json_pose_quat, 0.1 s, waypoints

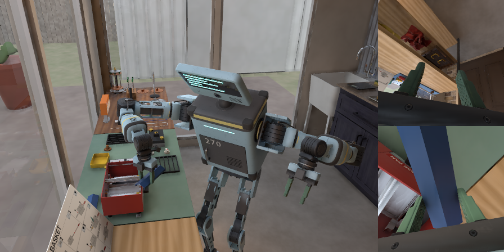R 444 -238 967, 0 1 -100, -5 100 1, 55. L 357 432 1088, 49 -9 -87, 19 98 0, 54. Base. Camera 1324 561 1840, -76 -48 -45, -53 85 0
{"right": {"position": [0.444, -0.238, 0.967], "rotation": [0.002, 0.026, -1.000, -0.006], "gripper": 0.055}, "left": {"position": [0.357, 0.432, 1.088], "rotation": [0.258, 0.090, 0.961, -0.025], "gripper": 0.054}, "base": [0.000, 0.000, 0.000]}

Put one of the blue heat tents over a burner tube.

{"right": {"position": [0.507, -0.318, 0.970], "rotation": [0.002, -0.267, -0.964, -0.004], "gripper": 0.046}, "left": {"position": [0.356, 0.431, 1.088], "rotation": [0.259, 0.088, 0.962, -0.023]}}
